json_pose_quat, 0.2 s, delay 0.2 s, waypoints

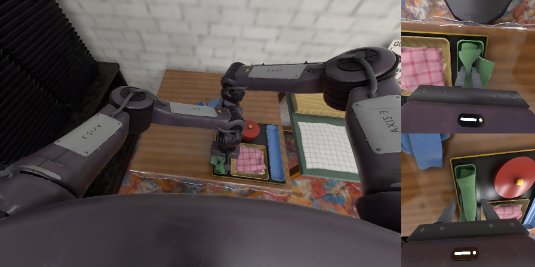R 530 -94 798, -7 1 -100, -8 -100 0, 62. L 392 -84 740, 0 0 -100, 11 99 0, 12. Base. Head 3 60. Camera 123 2 1432, 50 3 -87, 5 -100 0
{"right": {"position": [0.530, -0.094, 0.798], "rotation": [0.002, -0.999, 0.040, 0.034], "gripper": 0.062}, "left": {"position": [0.392, -0.084, 0.740], "rotation": [0.000, -0.056, -0.998, -0.002], "gripper": 0.012}, "base": [0.000, 0.000, 0.000], "head": [0.051, 1.046]}

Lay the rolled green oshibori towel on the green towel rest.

{"right": {"position": [0.529, -0.094, 0.799], "rotation": [0.001, -0.999, 0.039, 0.033]}, "left": {"position": [0.392, -0.082, 0.744], "rotation": [0.001, -0.056, -0.993, 0.104], "gripper": 0.011}}
